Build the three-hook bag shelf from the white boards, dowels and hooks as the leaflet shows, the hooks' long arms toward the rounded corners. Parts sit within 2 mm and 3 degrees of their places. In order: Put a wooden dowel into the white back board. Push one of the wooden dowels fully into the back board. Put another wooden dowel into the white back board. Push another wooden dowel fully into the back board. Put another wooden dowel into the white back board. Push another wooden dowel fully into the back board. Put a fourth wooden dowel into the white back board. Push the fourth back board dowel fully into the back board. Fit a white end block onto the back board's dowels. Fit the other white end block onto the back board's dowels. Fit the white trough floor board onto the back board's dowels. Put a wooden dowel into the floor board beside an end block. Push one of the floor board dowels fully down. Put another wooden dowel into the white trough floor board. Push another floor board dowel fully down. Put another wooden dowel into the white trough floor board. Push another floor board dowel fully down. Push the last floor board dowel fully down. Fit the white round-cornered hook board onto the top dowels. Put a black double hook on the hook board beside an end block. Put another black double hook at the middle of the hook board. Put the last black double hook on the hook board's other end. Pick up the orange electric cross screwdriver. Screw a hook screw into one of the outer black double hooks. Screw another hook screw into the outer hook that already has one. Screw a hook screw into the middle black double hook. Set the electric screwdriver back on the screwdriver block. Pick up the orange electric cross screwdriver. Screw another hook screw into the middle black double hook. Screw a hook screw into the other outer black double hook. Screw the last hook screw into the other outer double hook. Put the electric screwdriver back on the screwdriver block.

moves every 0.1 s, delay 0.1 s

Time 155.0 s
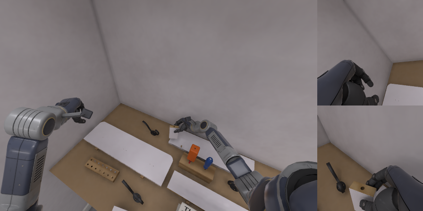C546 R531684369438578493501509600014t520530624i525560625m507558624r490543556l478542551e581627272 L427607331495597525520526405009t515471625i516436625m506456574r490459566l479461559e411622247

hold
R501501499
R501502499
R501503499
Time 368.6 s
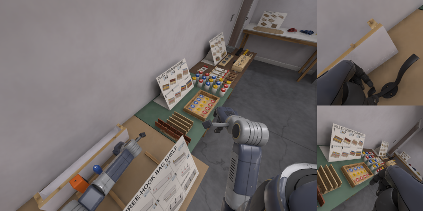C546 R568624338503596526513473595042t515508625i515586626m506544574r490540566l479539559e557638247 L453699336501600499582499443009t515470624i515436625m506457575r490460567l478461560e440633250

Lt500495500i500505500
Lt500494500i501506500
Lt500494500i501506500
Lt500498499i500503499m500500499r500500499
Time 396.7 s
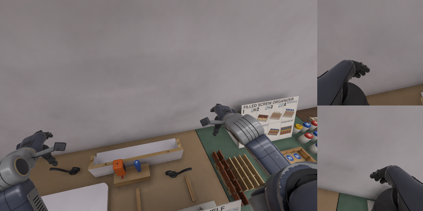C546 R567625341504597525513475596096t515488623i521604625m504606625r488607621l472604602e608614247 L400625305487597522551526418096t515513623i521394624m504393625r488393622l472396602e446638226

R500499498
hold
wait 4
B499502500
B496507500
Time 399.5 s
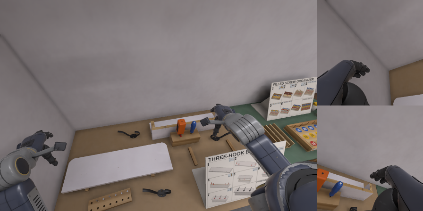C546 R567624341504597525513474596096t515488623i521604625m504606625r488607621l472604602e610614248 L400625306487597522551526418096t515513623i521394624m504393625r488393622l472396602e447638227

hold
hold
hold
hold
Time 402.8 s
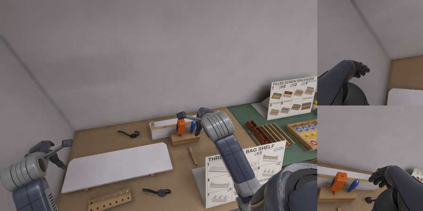C546 R545626335498599515531487594078t515500625i521592625m504593625r488593621l472595607e580631262 L396641305493598518573517434096t515513623i521394624m504393625r488393622l472396602e452638221

R479535494493511507500t500501500i500499500m500499500e483508491 L493535498499483494500
R487546495492512508500t501513500i500493500m500495500 L493535498499483494500
R490551497492512508500t500495499i500501499m500501500 L493535498499483493500
R491553498492512507500t500506500i500497500m500497500 L492535499499483493500
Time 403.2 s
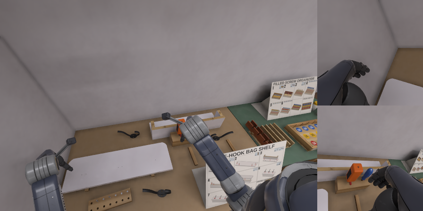C546 R534640332489599504548501588068t515507625i521589626m504590625r488591621l472593608e573634261 L394657305499599515589508455096t515513623i521394624m504393625r488393622l472396602e453638220

R492554498492512507500t499492499i500503500m500502500 L492535499499483493500
R491554498493512507500t500495499e486504483 L492535499499483493500
R491554497493512507500e491502490 L492535499499483493500
R492554497493511507500e496501496 L493535499499483493500
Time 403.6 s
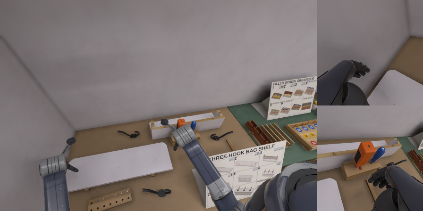C546 R530664332479598495562517577069t515505625i521589626m504590625r488591621l472593608e565637251 L390673304506599514598497480096t515513623i521394624m504393625r488393622l472396602e449638223

R493553497493511507500 L493535498499483494500
R493549497493511506500 L493534498499483494500
R494542498494510505500 L494531499499485494500
R496530499496507504500 L495524499499488495500
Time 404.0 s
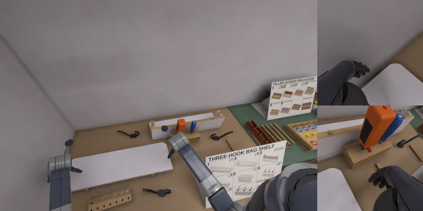C546 R525687330468594489571532562072t515503624i521590626m504591625r488591621l472593608e564637252 L387688304512598515599487505096t515513623i521394624m504393625r488393622l472396602e444638228

R498518499498504503500 L497516498500492497500
R499508498 L499507498500496498500
hold
hold
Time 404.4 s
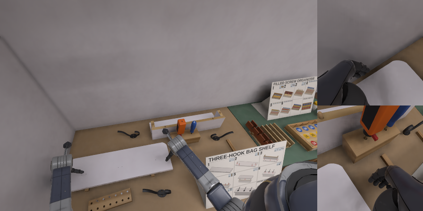C546 R524697330463592487574538555072t515503624i521590626m504591625r488591621l472593608e565637253 L386696304516597516596481519096t515513623i521394624m504393625r488393622l472396602e442637231

hold
hold
hold
hold
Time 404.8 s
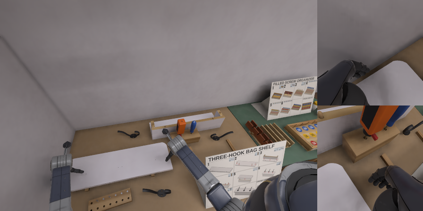C546 R524697330463592487574538556072t515503624i521590626m504591625r488591621l472593608e564637254 L386696304516597516596481519096t515513623i521394624m504393625r488393622l472396602e441637231

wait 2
R501500499 L500500499
R501504500 L500505499
R501508500 L500509500
R501512500 L500511500
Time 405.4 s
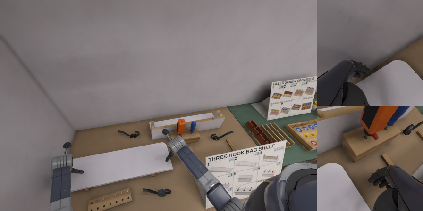C546 R524698330463592487574538556072t515503624i521590626m504591625r488591621l472593608e564637254 L386698304516597515596481519096t515513623i521394624m504393625r488393622l472396602e441637231

R500513499 L500511499
R500514499 L501511499501501501500
R501513499 L501510498t500491502i500508502m500505501r500504500l500503502
R501508499 L502507498500503499500t500485502i500510502m500513501r500512500l500509505
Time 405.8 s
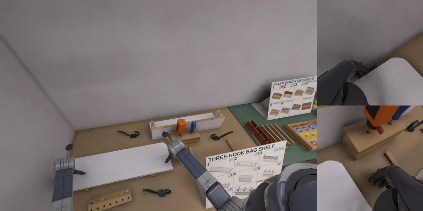C546 R524704330463592487574538556072t515503624i521590626m504591625r488591621l472593608e565637255 L385703304516597516597481517096t515512623i521395624m504394625r488393622l472396602e441637231

R501503499 L503504498500506497500t500486501m500512500
R501501499 L505502498500509495500t500495500i500502501m500499500r500511500l501507503
L507502498500510495500t500498500r500497500
L507501498500510495500t500488501i500509501m500504500r500501500
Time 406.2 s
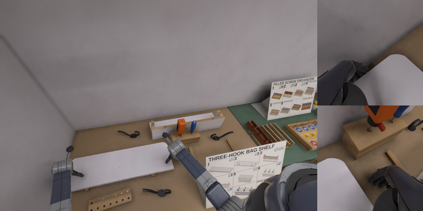C546 R524706331463592487574537556072t515503624i521590626m504590625r488591621l472593608e565637255 L387705304522597514597477508084t515499625i521400625m504400626r488404622l472405607e442637231

L507501498500509495500t501471499i500520502m500511500r500504500
L507502498500510495500t502460495i500528502m500515500r500505501
L508503498499510495500t502465494r500505500
L510505497499510495500t501470492i500528499m501515499r500504500l500505502
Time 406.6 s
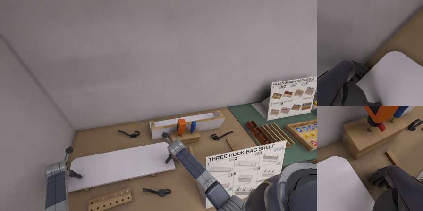C546 R524706331463592487574537556072t515503624i521590626m504590625r488591621l472593608e565637255 L388704303530595511595470495061t517481625i520403626m504406626r488407622l473406607e442637231

L511507497499510495500t500480494i501527498m501515498r500502500l500513502
Rm499501500 L511507497500510496500t498492498i501520499m500511499r500502500
R499500499 L510507497500509497500t497501500i501513500m500504500
R495500498e503498505 L510507497499506498500t496504500i501509500m500501500r500500499
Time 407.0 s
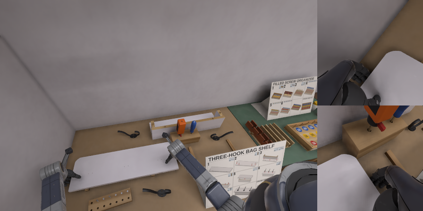C546 R524706331463592487574537556072t515503624i521590626m504590625r488591621l472593608e565637256 L390704303537592506592464482043t520473623i520413625m504418625r488410622l473418609e441637231

R492500497 L510506498t495506501i501507500m500499500r500500499
R490500497m500501500 L512506498t496507501i501506500m500498500
R488500497 L512506499t497507501i501506500r500501500
R486500496i502492500 L513505499t498506500i501507500
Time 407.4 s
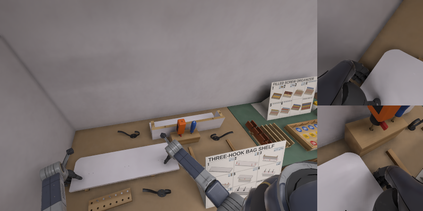C546 R522706330464592488575537555077t515503624i519598624m503592625r488591621l472593608e565636257 L391705303538593505591464480051t516479624i520410625m504416625r488410621l473419609e441637231

R485500496i502488501 L512505500t499505500i501508500
Ri503484502m501498501 L511505500t499510500i501507501m500501500r500503500l500494500
Ri503479503m501498501 Lt500514500i502503501m501496500r500498500l500491500
R491500496i503477503m501498501 L508503500i502505501m501497500
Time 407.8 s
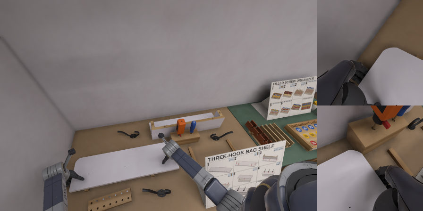C546 R519706330464593488576536554080t515503624i519604622m503593625r488591621l472593608e565636259 L392706302537593504591464480065t515488624i519405624m503411625r488412621l472415609e441637230

Ri503475503m501498501 Lt500509500i503509502
Ri503474503 Lt500503500i503513502m501499500l500498499
R500499499500500500500i502473503m501499501 L500499499500500500500i503516503m501500501l500498499
Ri502473502 Lt500499500i503519503
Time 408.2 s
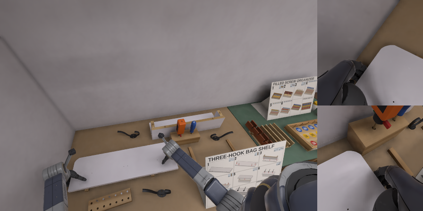C546 R519706330464593488576537554076t515502624i521597624m504590626r488591621l472593608e565636259 L392706302537593504591464481080t515498624i520399623m504407625r488409621l473410609e441637230

Ri501477500m500501500 Li502520503m500502501
Li502520502
Rt500502501 Li501521501
Rm499502500 Li501522501m499501500
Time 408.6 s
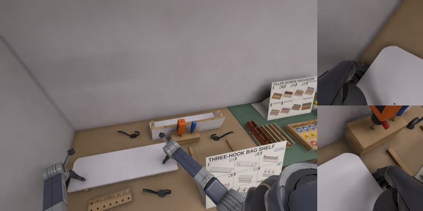C546 R521706330465593488577536553073t515501624i521589625m505589626r488591621l472593608e565636259 L391706302537593504592464482077t515498624i521402625m505409626r488409621l473411609e442637230

Rt500503501m499503500 L506500500i501523501
R490499496502497502500i501483500 L510500500501502498500i501523500
R484499493502495503500t500504500 L515501501501504497500i501524500m500500499
R483499492502495503500m500503500 L516501502i501526500
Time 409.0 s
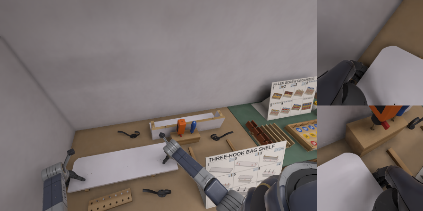C546 R520706330464592488576537553074t515502625i521592625m504590625r488591621l472593608e565636259 L392706302538593505591464481077t515498624i520403624m504409626r488409621l473411609e442637230

R485500493t500501500i501487501m501500500r500497500l500497501 L515501502i502529501
Rt500504500i501489501m500498500r500494500l500495501 Li503532501
Rt500508501m500496500 Li503533501m500503500
Rt500507501i502484503r500499500 Li502535500
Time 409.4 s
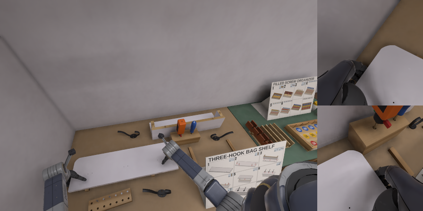C546 R519706329463592488575537555077t515505624i519603623m504591625r487589621l472588609e565636258 L393706302538592505591464481078t515497624i520401624m504408625r488409621l473411609e442637229

R490498495t501504500i502483503 L511499501i502536500m500503500
R490494495t501504500 L512495501i502537499
R490491496t501508500i502480504m501495500 L512492501
R489490495t501507500r501498500 L512492500
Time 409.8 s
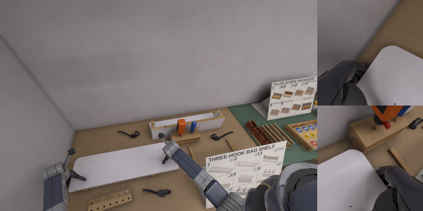C546 R519704329463592488575537555077t514507625i518606622m503593625r487591621l472587609e565636257 L393704302538592505591464481076t515497624i521404625m504410625r488409621l473410609e442637229

R489488495t501504500i503480504m501495500 L512490500i501535498m501501500
R489484495t501502500i503481504r501498500 L511486501i501535498
R489482495t501501500m501495500 L511484501
R489482495t501500500i503481504 L512483501i501535498m500500501
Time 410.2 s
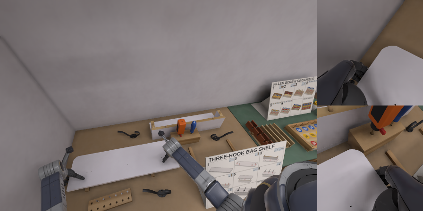C546 R519699329463592488575537555077t514508625i518606622m504593625r487592621l472588609e565636256 L393699302538592505591464481075t515497624i521405625m504410625r488409621l473410609e443637229

R489486495t501499500i503482504m500496500r500498500 L512487501
L512494502500504497500
Rt501499500 L512499502
Lm500499499
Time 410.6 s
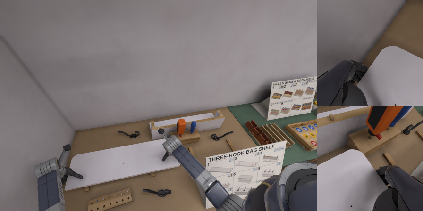C546 R519695329463592488575537555079t514507624i518607621m503594625r487592621l472588609e564636256 L393695302538592504591463481074t515497624i521406625m504410626r488409621l473410609e443637229

Rt501502500i503481504m501495500
R490492495i503480504 L512494502
R491482496 L513484503i501535497
R491473498e506498510 L514475505
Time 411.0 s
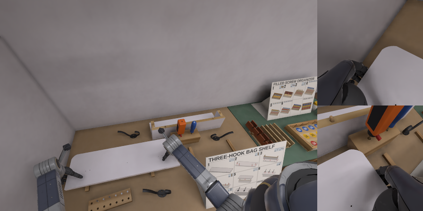C546 R519693329463592488575537555079t514507624i518607621m503594625r487593621l472588609e565636256 L393693302539592504591463481075t515497624i521406625m504409625r488409621l473410609e443637229

R492467500i503481504 L515468506
R492464501t501501500 L515465508
R492463501500496502500t501500500r501498501 L514464508
R492463500t501498500i503483504m501496500 L514464507t501498501i501528498
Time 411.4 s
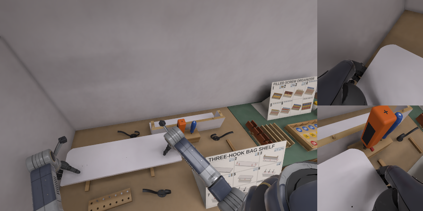C546 R520679332463592489575537555078t514507624i518607621m503594625r487593621l472588609e567635260 L394679304539592504591462481073t514499624i521412625m504409625r488409621l473410609e441637231

R492463500t500497500r501498501 L514463507i501527498
R492463500r500499500 L514463507
R493462501r501500500e506489527 L514463508t501497500i501526499
R493463504t500503500i503481504m500495500r500499500 L514464510
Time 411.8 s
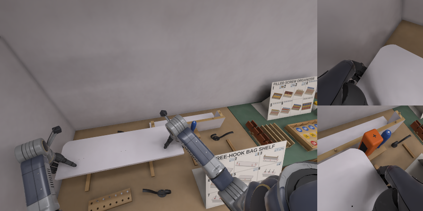C546 R521663334463592488575537555081t515504624i518608621m504594625r487594622l472589609e569633268 L395663306539592504591462482073t514498625i521412625m504409625r488409621l473410609e437636235

R492465507t501508501i503478505m501493500 L513465514t502497500i501526499
R491468512t501509501 L512468519i501526499
R491470518500496501500t500506500 L511472524
R490476523t500503500i503479505 L510477529e482486525
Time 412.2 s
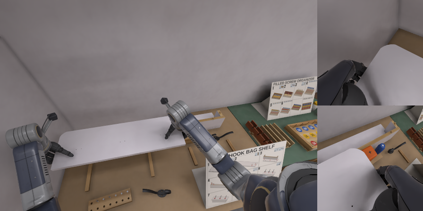C546 R521649340463592488575538554078t515508625i518608621m504594625r487594622l472589609e570628280 L396649312540592504591462482072t515497624i521410625m504409625r488409621l473410609e430633243

R489483527t500504500i503478505 L510483534
R489489530t500503500 L509490536
R488494532t500501500i503479504m500494500e494480526 L509494537
R491497526t500500501i503480504 L511496531i501526499
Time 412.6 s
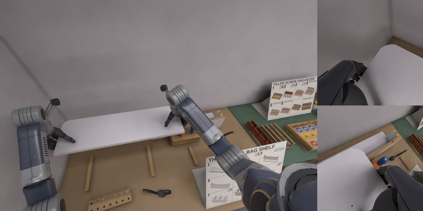C546 R521644353463592487575538554077t515509625i518608621m504594625r487594622l472589609e569620291 L395644326540592504590461482072t515497624i521410625m504409625r488409621l473410609e423626253

R496497516t500499500m501495500 L516498522i501526499
R500497497t500499500i503481504 L521498503t500499500i501526500
R503497477501497501500t500503500i503480505 L524497482501504500500
R506498467t500509500i503477505m500493500r501498500 L527497473i501526500
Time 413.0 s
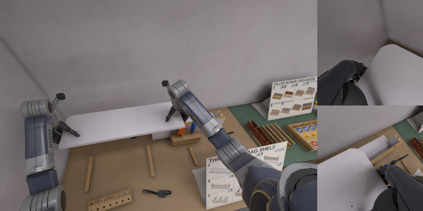C546 R523644357463592487575538554078t515508625i518607621m504594625r487594622l472588609e570616295 L398644330540592504590461481072t516497624i521409625m504409625r488409621l473410609e423623257

R509498470t500508500 L529498476
R507498485 L528499490
R503500503t500505500i503478504r500498500 L524500508i501528499
R498501509t500502500i503479504m501494500 L518500515
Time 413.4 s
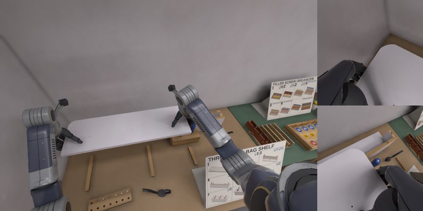C546 R530643351462592488575538554075t515510625i518607621m503593625r487594622l472589609e573621289 L404643324539592504591462482073t515496624i521408626m504409625r488409621l473410609e427628253

R493500504t501500500i503480504m501495500r500499500 L513499510500504499500t500500501
Rt500498500i503481504
R490497494t500497500i503482504m501496500 L511497499t499500500
Rt500496500
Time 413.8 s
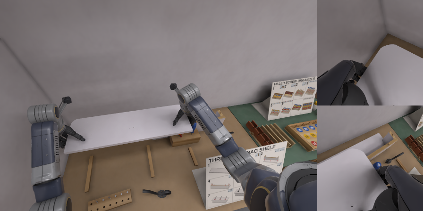C546 R531644353462592487575539554076t515509625i518607621m503593625r487594621l472588609e574620288 L406644326540592503590461482073t515497625i521409625m504409625r488409621l473410609e427627253

Rt500498500 Li501528498 B500497500
Rt500504500i503479504m501494500 B502489500
Rt501510500i503477505m501493500r500498500 B505478500
Rt501514500i503475505m501492500r500497500l501498501 B507467500
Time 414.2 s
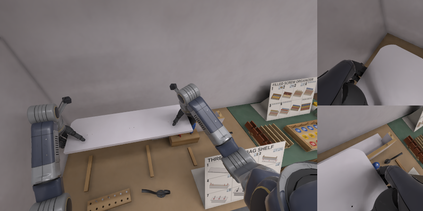C546 R532643354463592488575538554078t515507625i518607621m504593625r487594621l472588609e575620290 L406644327540591504590461482073t515497624i521410625m504409625r488409621l473409609e428627255

Rt501511500 B508458500
Rt500506500i503477504m500493500 Li501526499 B510451500
Rt500503500i503479504m500494500l501500500 B511445500
Rt500501500i503480504m500495500r501498500 B512441500
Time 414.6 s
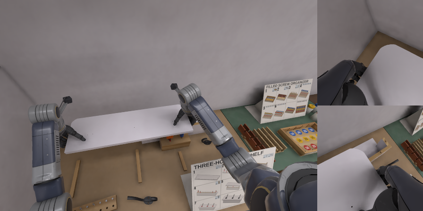C546 R532643353462592487575539554074t515511625i518606622m503593625r487594621l472588609e572620288 L406644326540592503591461482073t515497624i521410625m504409625r488409621l473409609e424627253

Rt500499500i503481504 B512439500
Rt500498500m501496500 Li501526499 B512438500
Rt500498500i503482504 Lt501500500 B512440500
Rt500498500 Li501525499 B511444500
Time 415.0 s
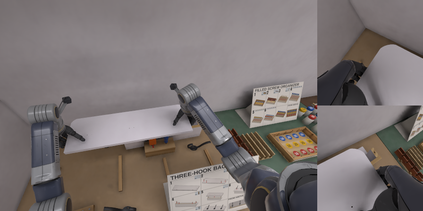C546 R531643353462592487575539554076t515509625i518606621m503593625r487594621l473589609e571620287 L406644326540592503590461482073t515497624i521410625m504409625r488409621l473409609e424627253

B510450500
Rt500502500i503480504m501495500 Lt500499500 B509457501
Rt500505500i503479504m501494500 B507466501
Rt500507500i503478504 B504476500
